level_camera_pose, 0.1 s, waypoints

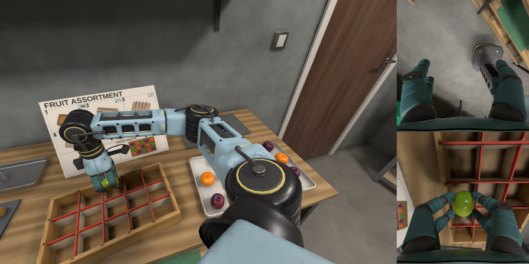R -289 462 331, 0 100 0, 44 0 -90, 27, tips 19 -21 131, 19 22 131, -19 22 131, -19 -22 131. L -416 260 -302, 0 100 0, 46 0 89, 112, tips 19 66 131, 19 -66 131, -19 -66 131, -19 66 131. Base. Head -62 38. Camera 557, 0 61 79, 100 0 0
R428616333500600500544500410027t500500500i500500500m500500500r500500500 L396565174500600500546500589112t500500500i500500500m500500500r500500500 B500500500 E500500

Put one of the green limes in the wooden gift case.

R428621333500600500544500410013t500503499i501493498m501493498r501507498 E501500
